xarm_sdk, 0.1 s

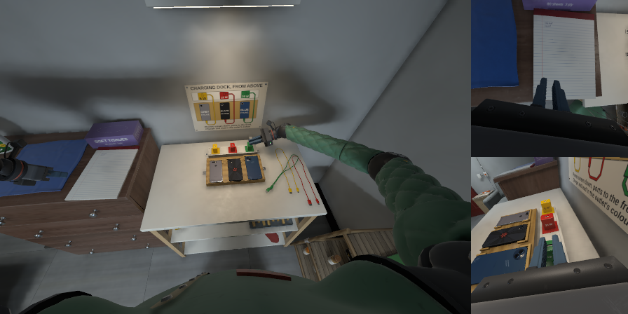R 842 -174 885, 1 94 -35, 100 -1 0, 13. L 567 620 1067, 46 -13 -88, -26 -96 1, 13. Base. Head -6 50. Camera 133 -4 1612, 64 -7 -77, -10 -99 0
right.set_servo_cartesian([842.2, -173.6, 885.0, 179.4, -69.3, 90.2])
right.set_gripper_position(97)
left.set_servo_cartesian([566.6, 620.2, 1067.3, 179.5, -28.4, -15.1])
left.set_gripper_position(97)
base.move(0.0, 0.0, 0.0)
head.move(-6.0, 50.0)

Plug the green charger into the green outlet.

right.set_servo_cartesian([840.2, -173.6, 876.1, 179.9, -68.3, 89.7])
left.set_servo_cartesian([567.4, 619.9, 1067.3, 179.5, -28.3, -15.1])
